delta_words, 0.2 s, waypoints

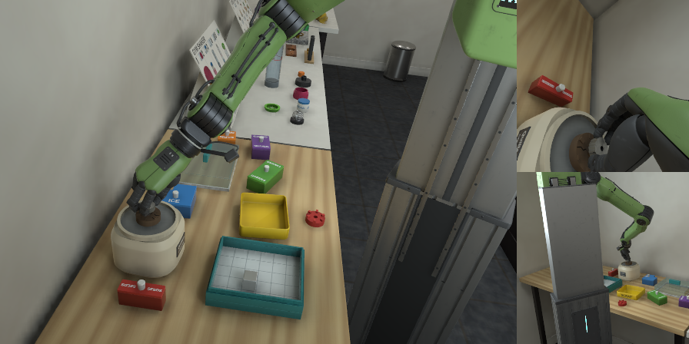R -170 539 684, -34 92 19, -54 -3 -84, 21, tips 16 27 124, 24 63 125, 6 64 124, -11 43 56. Base. Camera 683, 5 54 84, 100 -10 0

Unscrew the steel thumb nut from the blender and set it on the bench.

R left 1 down 1 away 1 tipaway 3 ccw 16 tipleft 5 close 15t499512497i499495499m500496499r500500500 B500500500
